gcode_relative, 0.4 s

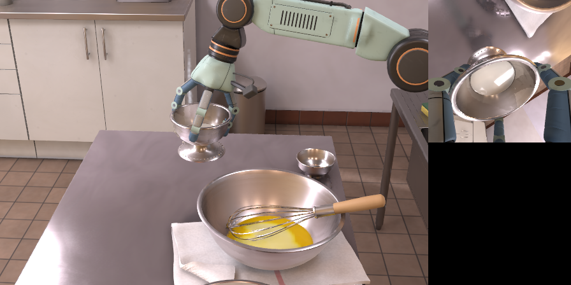R 560 438 156, 11 33 -94, 31 89 35, 110, tips 0 -62 148, 58 32 147, -54 29 147. Camera -291 1123 692, 67 -57 -47, -65 -76 -1

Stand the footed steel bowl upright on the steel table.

G91 G1 X42.2 Y-14.0 Z-33.3 A0.1 B-0.1 C-15.9 S95.4
M100 (thumb) 0.0 1.0 0.0
